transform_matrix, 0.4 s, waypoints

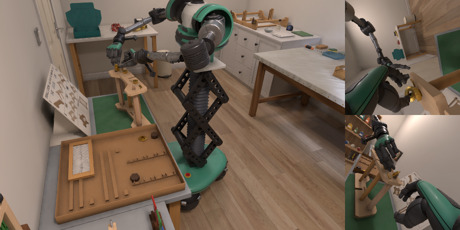R 447 -166 229, 19 40 -90, 43 79 44, 34, tips 15 22 124, 24 71 125, 7 71 126, -10 41 66, -22 39 60. L 425 -23 269, 79 -44 -44, 48 88 -3, 29, tips 15 -26 124, 23 -69 125, 6 -69 125, -10 -40 66, -21 -38 60. Base. Camera 565 1253 750, -27 -80 -54, -95 32 0
right matrix: -0.884 0.429 0.188 0.447 0.468 0.786 0.404 -0.166 0.026 0.445 -0.895 0.229; gripper: 0.034; thumb: 0.015 0.022 0.124; index: 0.024 0.071 0.125; middle: 0.007 0.071 0.126; ring: -0.010 0.041 0.066; little: -0.022 0.039 0.060
left matrix: -0.397 0.475 0.785 0.425 0.187 0.880 -0.438 -0.023 -0.899 -0.027 -0.438 0.269; gripper: 0.029; thumb: 0.015 -0.026 0.124; index: 0.023 -0.069 0.125; middle: 0.006 -0.069 0.125; ring: -0.010 -0.040 0.066; little: -0.021 -0.038 0.060
base: 0.000 0.000 0.000

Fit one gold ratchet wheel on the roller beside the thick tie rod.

right matrix: -0.884 0.429 0.188 0.447 0.467 0.786 0.404 -0.166 0.026 0.445 -0.895 0.229; middle: 0.006 0.071 0.125; little: -0.021 0.039 0.060
left matrix: -0.396 0.516 0.760 0.436 0.205 0.856 -0.474 -0.024 -0.895 -0.031 -0.445 0.265; gripper: 0.030; thumb: 0.015 -0.025 0.124; index: 0.023 -0.070 0.125; middle: 0.006 -0.069 0.124
